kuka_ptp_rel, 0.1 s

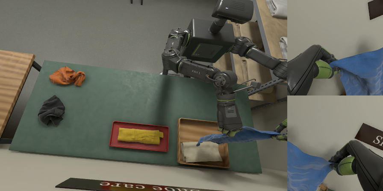R joints 114 16 -70 56 67 -66 46, 676 -48 455, 39 33 -86, 91 -1 42, 0, tips 16 42 124, 25 49 125, 6 45 124, -10 43 56, -22 42 51. L joints 115 31 -75 63 79 -61 38, 672 155 452, 41 -36 -84, -90 1 -44, 0, tips 16 -41 125, 25 -51 126, 6 -45 124, -10 -43 56, -22 -42 51. Torso joints 379. Base. Camera 760 -439 1005, -34 4 -94, -9 99 8

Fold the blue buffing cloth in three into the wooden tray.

R: PTP_REL {A1 -0.71, A2 -1.22, A3 0.23, A4 -2.98, A5 -0.21, A6 1.91, A7 -1.74}
L: PTP_REL {A1 -0.87, A2 -1.22, A3 0.20, A4 -2.46, A5 -0.39, A6 1.59, A7 -1.31}
